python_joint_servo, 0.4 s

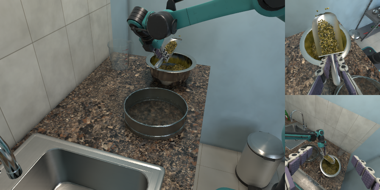R joints 37 -28 80 55 62 102, 446 -264 577, 81 28 -51, 38 -92 9, 116. L joints -17 62 114 38 95 94, 645 -175 174, -27 -57 -78, -95 29 11, 16. Torso joints 303. Camera 462 721 599, 24 -79 -57, -95 -30 1
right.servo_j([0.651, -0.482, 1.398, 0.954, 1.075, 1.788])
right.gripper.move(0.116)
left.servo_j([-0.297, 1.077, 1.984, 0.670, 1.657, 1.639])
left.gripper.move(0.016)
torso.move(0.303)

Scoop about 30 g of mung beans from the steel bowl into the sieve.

left.servo_j([-0.192, 1.006, 1.958, 0.455, 1.720, 1.461])
left.gripper.move(0.000)
